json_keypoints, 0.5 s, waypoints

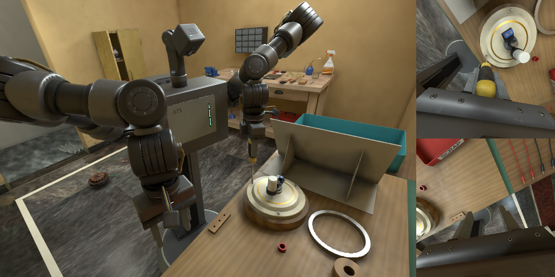R 490 -271 248, 0 0 -100, 0 -100 0, 56. L 346 114 231, 0 0 -100, 88 -48 0, 29. Base. Camera 787 -345 634, -75 46 -48, 56 83 -7
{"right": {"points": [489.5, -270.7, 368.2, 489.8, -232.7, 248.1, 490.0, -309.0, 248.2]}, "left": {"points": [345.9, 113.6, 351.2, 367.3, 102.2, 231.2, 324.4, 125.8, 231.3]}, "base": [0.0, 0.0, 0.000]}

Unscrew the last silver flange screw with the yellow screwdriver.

{"right": {"points": [490.1, -270.5, 368.0, 490.4, -232.6, 247.9, 490.6, -308.8, 248.0]}, "left": {"points": [347.0, 114.0, 348.1, 356.8, 112.8, 228.1, 337.0, 115.7, 228.1]}}
